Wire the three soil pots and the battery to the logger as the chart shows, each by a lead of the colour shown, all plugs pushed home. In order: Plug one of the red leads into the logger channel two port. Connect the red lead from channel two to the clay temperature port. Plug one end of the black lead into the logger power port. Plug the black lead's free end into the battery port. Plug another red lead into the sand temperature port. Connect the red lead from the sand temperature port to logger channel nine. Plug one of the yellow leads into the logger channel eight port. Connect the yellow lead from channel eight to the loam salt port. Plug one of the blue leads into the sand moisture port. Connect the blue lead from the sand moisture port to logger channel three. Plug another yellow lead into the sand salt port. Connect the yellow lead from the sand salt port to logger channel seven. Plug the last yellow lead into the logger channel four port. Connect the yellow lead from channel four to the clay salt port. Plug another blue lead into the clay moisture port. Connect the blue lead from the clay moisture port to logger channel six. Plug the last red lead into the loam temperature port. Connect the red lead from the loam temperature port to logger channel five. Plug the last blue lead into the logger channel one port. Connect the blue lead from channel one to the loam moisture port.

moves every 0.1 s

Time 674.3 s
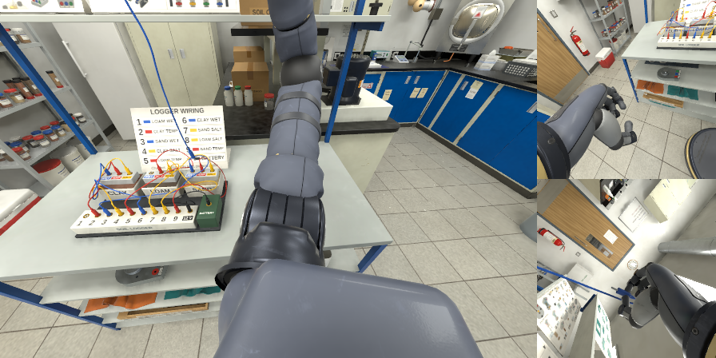C541 R439454346419491559441500419000t518535606i519555608m507545563r490543556l478541551e518524363 L379582175522594527577500436014t517473607i517432608m506457574r490459566l479461560e451552102 E420542

hold
hold
B501500506
B504500516
B508500529
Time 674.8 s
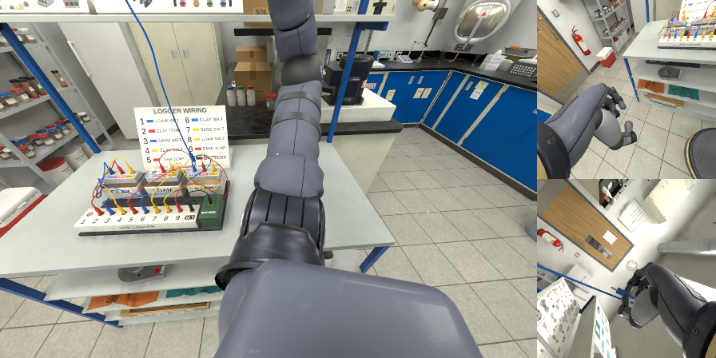C541 R439453346419491559441500419000t518535606i519555608m507545563r490543556l478541551e518524363 L379582175522594527577500436014t517473607i517432608m506457574r490459566l479461560e450552102 E420542

R497500498 L499501498 B511500541
B513501552
R497500498 B516501561
B518501566
L500500499 B519501571
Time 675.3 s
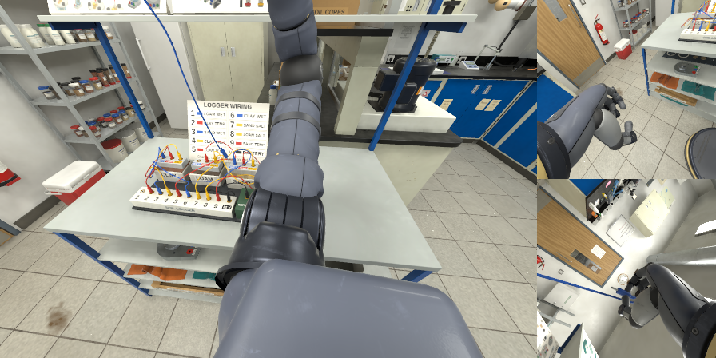C541 R439454346419491559441500419000t518535606i519555608m507545563r490543556l478541551e518523363 L379582175522594527577500436014t517473607i517432608m506457574r490459566l479461560e451552102 E420542

B519501574
L500500499 B519501575
B519501573
B518501569
B517501563
